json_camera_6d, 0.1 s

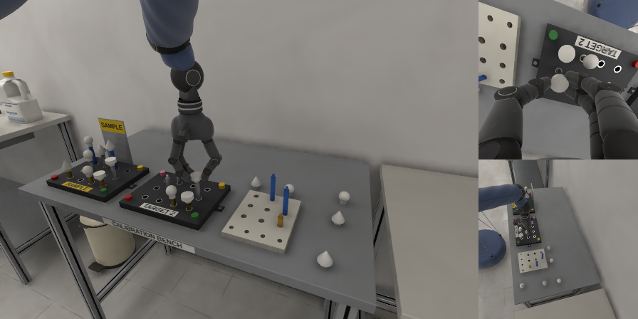R -119 39 718, 1 89 45, -99 -7 16, 24, tips 0 -24 176, 15 22 178, -15 23 178. Base. Camera 462, -2 -89 -45
{"arm": {"position": [-0.119, 0.039, 0.718], "rotation": [-0.171, 0.449, -0.877, -0.985, -0.070, 0.156], "gripper": 0.024, "thumb": [0.000, -0.024, 0.176], "index": [0.015, 0.022, 0.178], "middle": [-0.015, 0.023, 0.178]}, "base": [0.000, 0.000, 0.000]}

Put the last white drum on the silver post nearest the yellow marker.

{"arm": {"position": [-0.120, 0.042, 0.720], "rotation": [-0.171, 0.450, -0.876, -0.985, -0.070, 0.156], "gripper": 0.009, "thumb": [0.000, -0.016, 0.174], "index": [0.015, 0.017, 0.177], "middle": [-0.015, 0.016, 0.176]}, "base": [0.000, 0.000, 0.000]}
